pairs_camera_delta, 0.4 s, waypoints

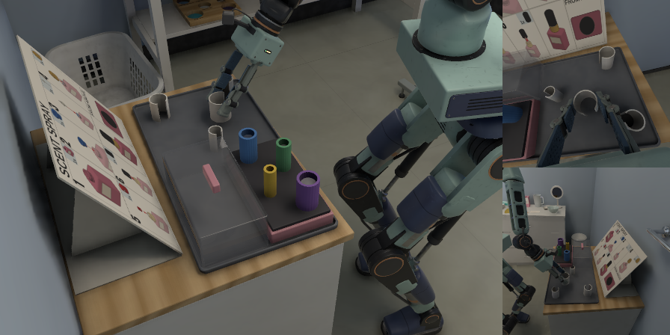R -66 -147 1226, -52 78 36, -45 -61 65, 46. Camera 803, -3 -72 -69

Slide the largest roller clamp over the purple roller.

position x=+17 y=-30 z=-73 rotation rx=-0.1 ry=-3.7 rz=-3.4 grip=-3
